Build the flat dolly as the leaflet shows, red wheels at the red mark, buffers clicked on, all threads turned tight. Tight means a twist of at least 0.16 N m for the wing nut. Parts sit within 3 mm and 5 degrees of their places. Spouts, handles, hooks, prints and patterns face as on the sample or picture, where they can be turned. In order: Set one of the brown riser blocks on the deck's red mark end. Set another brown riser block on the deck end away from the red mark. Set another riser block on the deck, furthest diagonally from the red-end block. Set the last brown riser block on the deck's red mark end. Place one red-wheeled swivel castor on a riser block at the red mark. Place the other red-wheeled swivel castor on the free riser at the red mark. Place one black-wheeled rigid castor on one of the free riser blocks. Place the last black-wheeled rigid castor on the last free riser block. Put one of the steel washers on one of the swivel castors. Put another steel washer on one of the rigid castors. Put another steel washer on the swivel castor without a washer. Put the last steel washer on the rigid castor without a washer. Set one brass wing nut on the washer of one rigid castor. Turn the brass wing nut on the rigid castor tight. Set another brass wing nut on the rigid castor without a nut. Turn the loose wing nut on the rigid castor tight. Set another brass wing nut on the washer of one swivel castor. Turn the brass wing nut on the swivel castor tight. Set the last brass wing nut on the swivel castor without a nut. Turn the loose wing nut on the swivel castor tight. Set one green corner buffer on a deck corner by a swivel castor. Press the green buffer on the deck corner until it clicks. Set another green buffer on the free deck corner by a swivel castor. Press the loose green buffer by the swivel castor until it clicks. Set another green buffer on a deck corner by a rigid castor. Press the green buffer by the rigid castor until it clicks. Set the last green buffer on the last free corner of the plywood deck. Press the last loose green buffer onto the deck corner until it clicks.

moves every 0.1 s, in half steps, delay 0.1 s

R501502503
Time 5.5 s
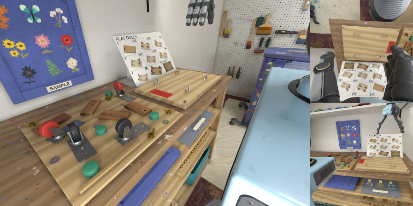C529 R556501448500600500438499421152t500408676i530590678m500590678r470590678e583387352

B495500505
B482500516
B466499532
R501498498 B453498544
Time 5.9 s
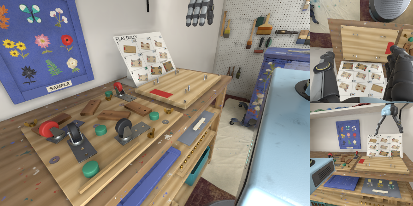C529 R556502444500600499440499420152t500408676i530590678m500590678r470590678e585387350

B447498550
B449498547
B458498540
B472499526
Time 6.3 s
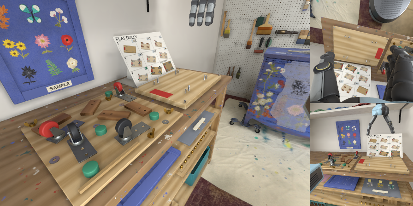C529 R553501426500600500452500412152t500408676i530590678m500590678r470590678e594387337

hold
R500504507
hold
hold
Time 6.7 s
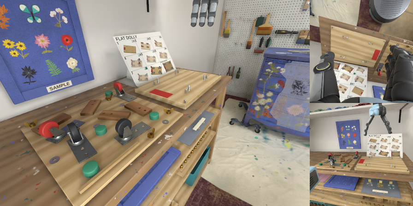C529 R552501422500600500454500411152t500408676i530590678m500590678r470590678e598387333

hold
hold
R499502504
hold
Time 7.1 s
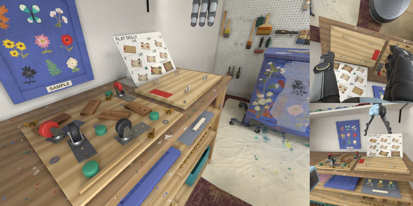C529 R553501422500600500454500411152t500408676i530590678m500590678r470590678e598387333

R499502504
hold
R503504502
Rt500504500i500496500m500496500r500496500
R499504502t500507500i500493500m500493500r500493500
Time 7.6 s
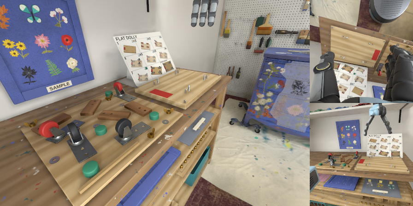C529 R553502422500600500454500411152t500408676i530590678m500590678r470590678e598387333

R487508501500502500500t500510500i500490500m500490500r500490500
R480516498500506500500t500510499i500490499m500490499r500490499
R466526496500508500500t500509499i500489499m500489499r500489499
R454534492500512500500t500508500i500489500m500489500r500489500
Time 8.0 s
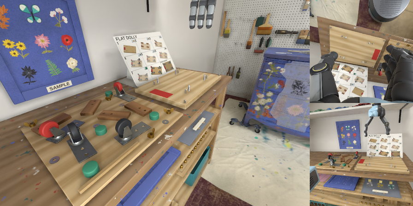C529 R550503421500600500452500412135t500419676i530578678m500578678r470578678e597387333

R438544488500514500500t500507500i500489500m500489500r500489500
R425554484500518500500t500507500i500489500m500489500r500489500
R415562482499520502500t500507500i500489500m500489500r500489500
R411566481499522502500t500507499i500489500m500489500r500489500
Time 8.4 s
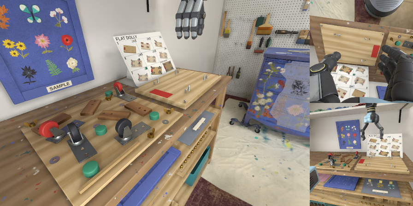C529 R537513418500600500442500418114t500427676i530564678m500564678r470564678e592390337

R407566479502522501500t500508499i500488500m500488500r500488500
R407566479502522501500t500509499i500488500m500488500r500488500
R406564478500522503500t500510500i500488500m500488500r500488500
R407564479499522502500t500510500i500488500m500488500r500488500
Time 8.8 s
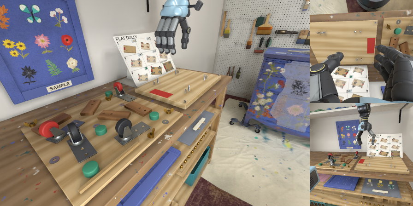C529 R516528412500600500428500430089t500437676i530549678m500549678r470549678e580396346

R407560479499522502500t500511500i500495500m500495500r500495500
R407552479502522501500t500511500i500495500m500495500r500495500
R407540479502522501500t500510500
R407530479500522500500t500511500
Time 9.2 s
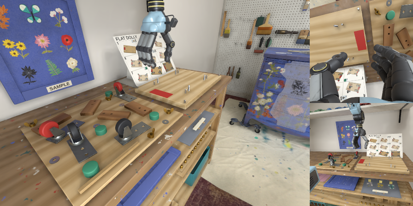C529 R496538407500600500418500443070t500449676i530542678m500542678r470542678e567402350

R407522479499524502500t500506500i500497500m500497500r500497500
R409514480500524503500t500501500i500499500m500499500r500499500
R408510477502522501500t500501500
R407508479502522501500t500504500i500498500m500498500r500498500
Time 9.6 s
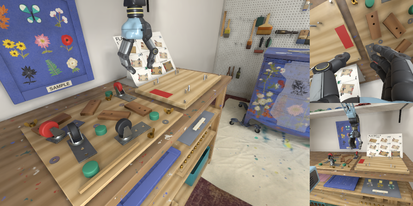C529 R480541403500600500410500456063t500454676i530540678m500540678r470540678e558406351

R407514479500522500500t500515498i500493499m500493499r500493499
R409520480500522500500t500501500i500501500m500501500r500501500
R407530479500522500500t500500501i500501500m500501500r500501500
R407538479500522503500t500496501i500504501m500504501r500504501
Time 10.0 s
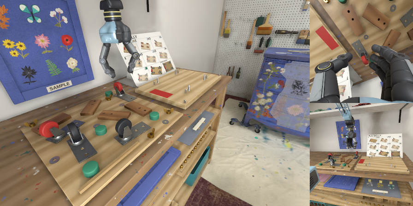C529 R458545398501600500404500473056t500459676i530539678m500539678r470539678e542414350

R410546479500522503500t500498500i500502500m500502500r500502500
R414550479502522501500t500499500
R422554482500520500500
R433552485499516502500
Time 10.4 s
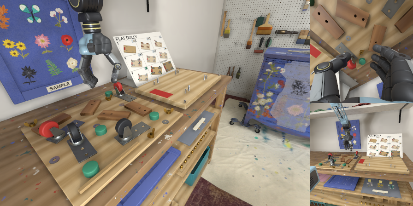C529 R442553393500600500401500487059t500458676i530540678m500540678r470540678e531422349

R448548491500512503500
R463540494502508501500
R476532496502506501500
R487524498
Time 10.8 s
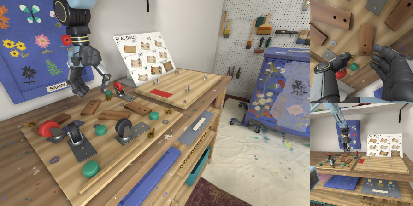C529 R432562391500600500400500495060t500457676i530540678m500540678r470540678e521432349

R496514502
R499508502
hold
hold
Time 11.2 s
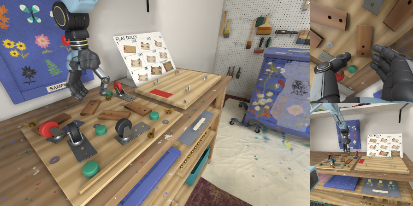C529 R431564391500600501400500496060t500457676i530540678m500540678r470540678e520434349

hold
hold
R500504503
R502506504
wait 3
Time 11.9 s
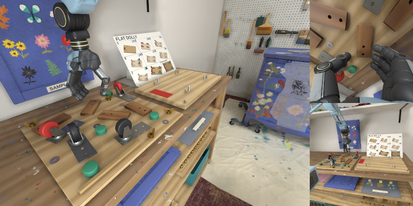C529 R431565391500600501400500496060t500457676i530540678m500540678r470540678e520434349

R497504500
R491514499
R488524496498502499500
R492534497
R498536499
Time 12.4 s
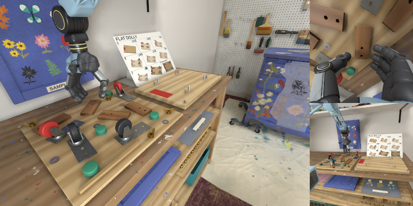C529 R429568390500600500400500497060t500457676i530540678m500540678r470540678e518436349

R502536501
R500534503
R500528503
R502522501
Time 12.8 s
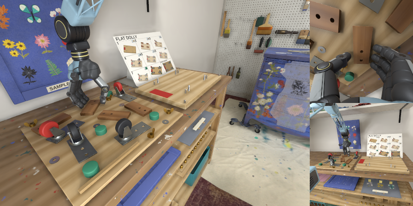C529 R429575390500600500400500497060t500457676i530540678m500540678r470540678e516440350

R502518501
hold
R502514501
R502512501i500501501
Rm500501501
R502510501
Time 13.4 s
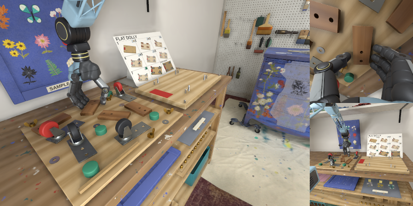C529 R429575390500600500400500497060t500457676i530540678m500540678r470540678e516440351

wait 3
Rt500502500i500498500m500498500r500498500
Rt500505500i500495500m500495500r500495500
hold
Rt500505500m500495500r500495500
Rt500505500i500495500m500495500r500495500
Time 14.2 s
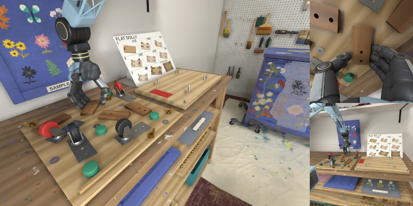C529 R429575390500600500400500497055t500459676i530538678m500537678r470536678e516440351

Rt500505500i500495500m500495500r500495500
Rt500505500i500495500m500495500r500495500
Rt500505500i500495500m500495500r500495500
Rt500501500i500495500m500495500r500501500
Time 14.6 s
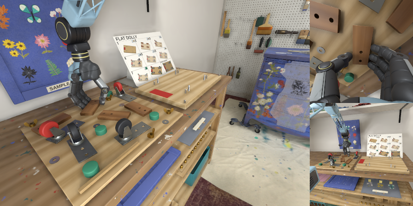C529 R429575390500600500400500497048t500462676i530534678m500533678r470532678e516440351

Ri500499500m500495500
R502510501t500507498i500498499m500497499r500497499
Rt500517496i500494498m500493498r500491498
Rt500525493i500489497m500489497r500487497
Rt500524493i500488497m500488497
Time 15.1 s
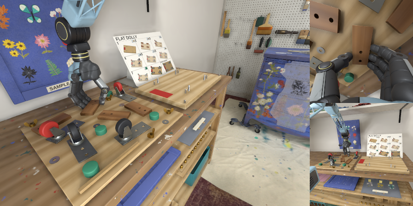C529 R429575390500600500400500497044t500464676i530532678m500531678r470531678e516440350

Rt500524493m500487497r500488497
Ri500488497r500487497
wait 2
R500502503
R500496503
R500492503
R502488501
R506480502
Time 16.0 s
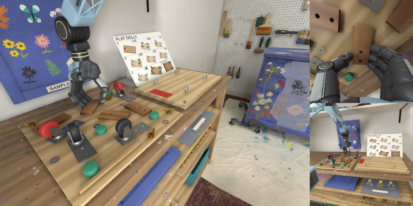C529 R429574390500600500400500497044t500464676i530532677m500531678r470530678e516439350

R515468503500502500500
R534452507500506500500
R557448513500510500500
R587454519498516499500
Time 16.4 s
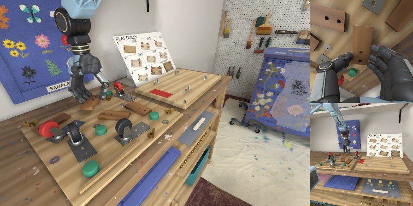C529 R432567390500600500400500499044t500464676i530532677m500531678r470530678e520434349

R609466522498520499500
R623482523498524499500
R629494525498524499500
R631500526498524499500
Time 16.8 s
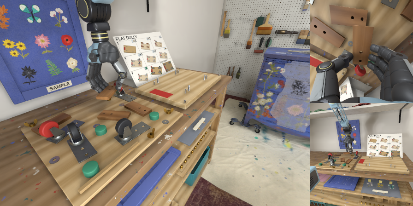C529 R453559394500600501401500513044t500464676i530532677m500531678r470530678e532420348

R631502526498524499500
R632502524498524499500
R632504524498526499500
R631504526498526499500
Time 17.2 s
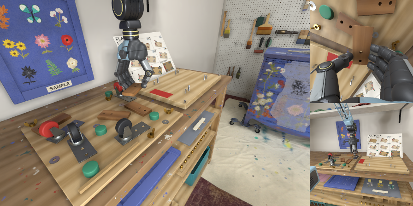C529 R480559399500600500404500530044t500464676i530532677m500531678r470530678e545411348

R631504526498524499500
R629502525500524497500
R630502523500524497500
R620502523498522499500
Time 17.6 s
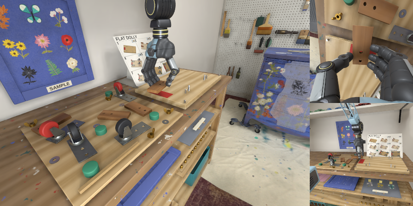C529 R508559404500600500411500546044t500464676i530532677m500531678r470530678e557405349

R610504521498520499500
R587504519500516497500
R560502512500512497500
R533502508
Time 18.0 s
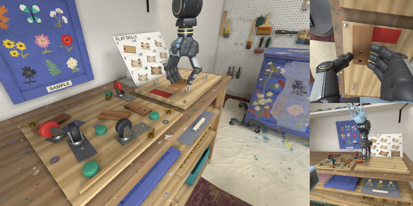C529 R530559408500600500419500559044t500464676i530532677m500531678r470530678e567402350

R515504506500502500500
R505504503
hold
hold
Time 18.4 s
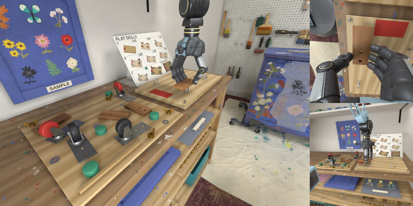C529 R535559408500600500421500561044t500464676i530532677m500531678r470530678e569401350

hold
R499506502
R498510503498500499500
R499512504
R499512504500500497500
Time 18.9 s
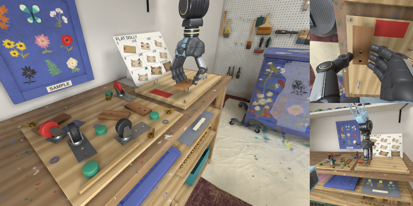C529 R535559408500600500421500561044t500464676i530532677m500531678r470530678e568402351

R500512503
R499512502
R500512503
R500510503
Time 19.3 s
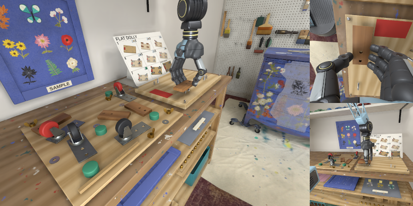C529 R535561409501600500421501561044t500464676i530532677m500531678r470530678e567403352

R499508504
R499508504
R500510503
R499514502
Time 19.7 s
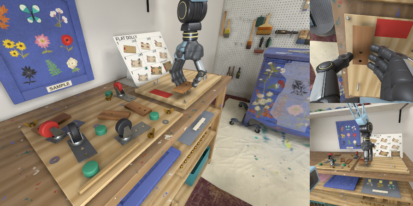C529 R535563409501600500421501561044t500464676i530532677m500531678r470530678e567404353

R499514502
R500514503
R500514503
R500516503
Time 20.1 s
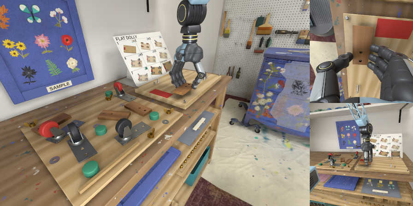C529 R534565409501600500421501561044t500464676i530532677m500531678r470530678e566405354

R500516503
R500514503
R500514503
R500514503
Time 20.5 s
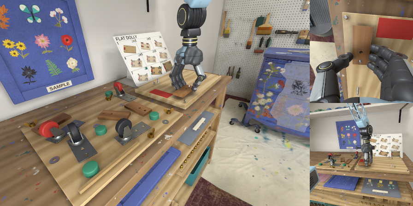C529 R535568409501600500421501561044t500464676i530532677m500531678r470530678e565406355

R500514503
R500512503
hold
R499506502
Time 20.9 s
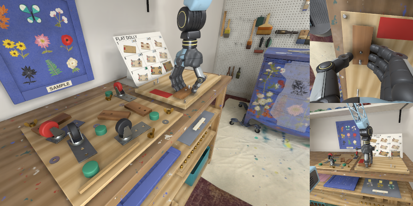C529 R535570409501600500421501561044t500464676i530532677m500531678r470530678e565407357

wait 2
Rt500517496i500491499m500491498r500490498
Rt500506499i500497500m500497500r500497500
Rt500499500i500501500m500501500r500501500
hold
R500504503498500499500i500501500m500501500r500501500
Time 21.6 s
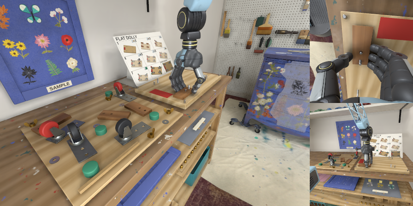C529 R535570409501600500421501561046t500463676i530532678m500532678r470531678e565407357

Rt500500499i500501500m500501500r500501500
Rt500498500i500503500m500503500r500503500
Rt500494500i500508500m500509500r500509500
Rt500493500i500509500m500510500r500508500
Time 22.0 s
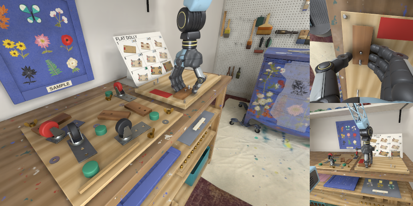C529 R535570409502600499421502561049t500461676i530534678m500533678r470533678e565407357

Rt500496500i500508500m500510500
Rt500499500i500506500m500507500
Rt500501500
hold
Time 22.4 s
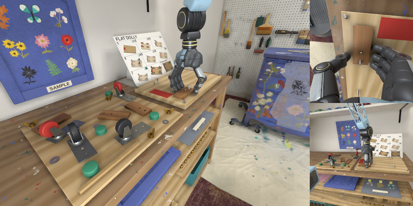C529 R535570409502600499421502561063t500456676i530542678m500543678r470540678e565407357

R500500503i500501501m500501500
R498492503i500500501
R490480498500504500500i500498500m500497500
R477470491500510500500i500497500
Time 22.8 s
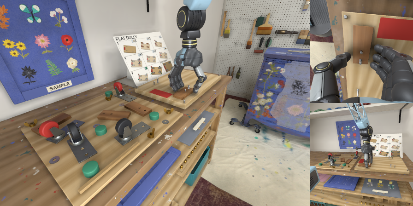C529 R534568408501600499421502562064t500457676i530544678m500544678r470540678e565406355

R453468477500518500500i500497500m500496500
R428472464500528500500
R402484451500536500500
R388496444500544500500
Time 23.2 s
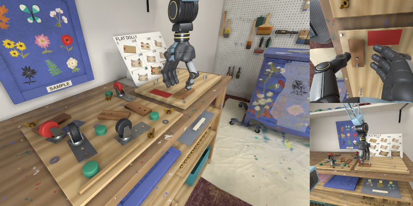C529 R523562402501600499432501573061t500457676i530541678m500541678r470540678e561403349

R380502441500546500500
R379502440499546502500
R377502438499548502500
R377504436500548500500
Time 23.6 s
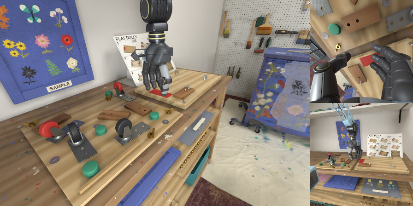C529 R498561390501600499459501591060t500457676i530541678m500541678r470540678e546404339

R374504436502548501500
R374504436502550501500
R382510439499548502500
R390516445499542502500
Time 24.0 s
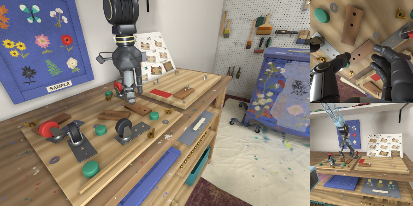C529 R469562374501600499498501600060t500457676i530541678m500541678r470540678e528410324

R415526458502532501500
R440530470502524501500
R467528484
R488518496499506502500
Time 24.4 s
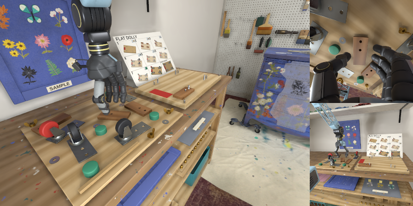C529 R456566367501600500516500599060t500457676i530541678m500541678r470540678e519415318

R499510502
hold
R500504503
hold
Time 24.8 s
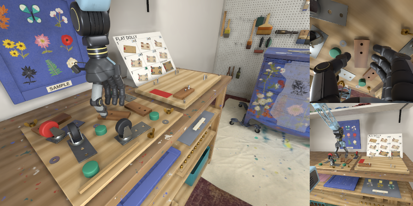C529 R455568367500600499517501598060t500457676i530541678m500541678r470540678e518416318

hold
R502510501500498500500
R500520500
R500528500
R500530503
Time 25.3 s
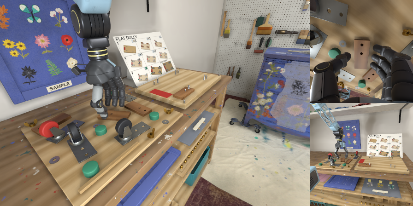C529 R455571366500600500516500599060t500457676i530541678m500541678r470540678e517418319

R502526501502500501500
R502520501
R500516500
R500514503
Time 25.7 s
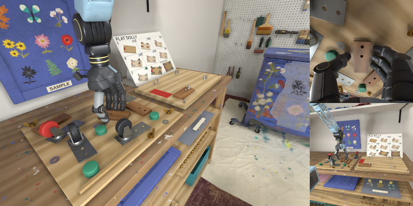C529 R455574366500600500517500599060t500457676i530541678m500541678r470540678e515419320

R500512503
hold
R500510503
hold
hold
R500508503i500499500
Rt500501501
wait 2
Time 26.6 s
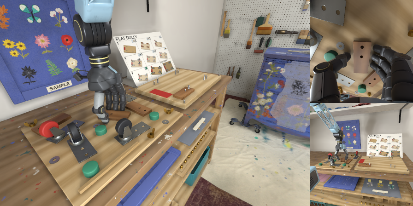C529 R455575366500600500517500599060t500457676i530541678m500541678r470540678e515420320

Rt500503500i500497500m500497500r500498500
Rt500506500i500495500m500495500r500495500
Ri500495500
Ri500495500m500495500
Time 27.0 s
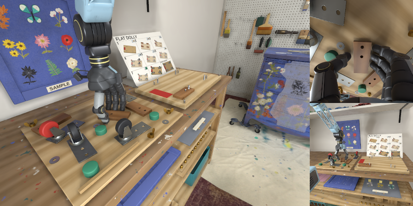C529 R455575366500600500516500599056t500458676i530537678m500538678r470539678e515420320

Rt500506500i500495500m500495500r500495500
Ri500495500m500495500r500495500
Rt500506500i500495500m500495500
Rt500506500i500495500m500495500r500495500
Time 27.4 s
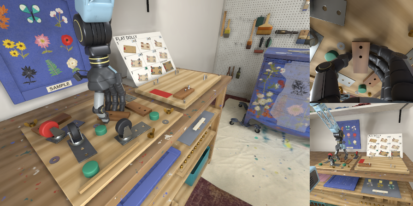C529 R455575366500600500516501599048t500461676i530532678m500533678r470534678e515420320

Rt500501500i500495500m500501500r500495500
Rt500503499i500498500m500499500r500499500
Rt500513497i500495499m500495499r500496499
Rt500522494i500491497m500490497r500492498
Rt500526492i500488496m500488497r500489497
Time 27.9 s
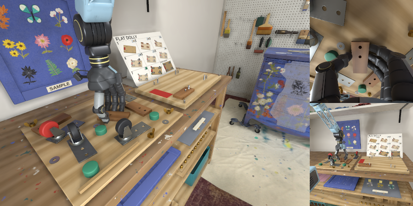C529 R455575366500600500517500599046t500461676i530529678m500531678r470532678e515420320

hold
Ri500487496m500488497r500488497
Rt500524493
hold
R500506503
R500500503
R500494503
R500492503
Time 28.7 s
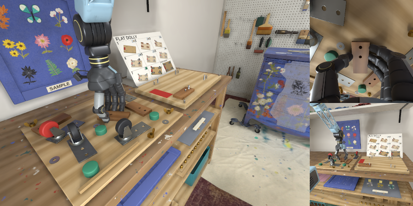C529 R455574366500600500517500599044t500463675i530529678m500530678r470531678e515420320

R502492504i500488497m500488497r500489497
R507482505501498498500t500519494i500489498m500490498r500490498
R516462511500496500500
R533448526500492500500
